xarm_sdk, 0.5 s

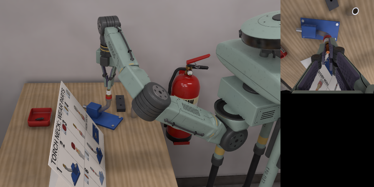R 570 -359 197, 0 0 -100, -77 64 0, 6. Base. Camera 904 708 863, -35 -77 -54, -93 38 6
arm.set_servo_cartesian([569.7, -358.7, 196.8, 180.0, -0.2, -130.0])
arm.set_gripper_position(40)
base.move(0.0, 0.0, 0.0)

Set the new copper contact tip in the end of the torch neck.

arm.set_servo_cartesian([569.0, -359.2, 195.7, 180.0, 0.0, -191.3])
arm.set_gripper_position(28)
base.move(-0.1, 0.0, 0.0)
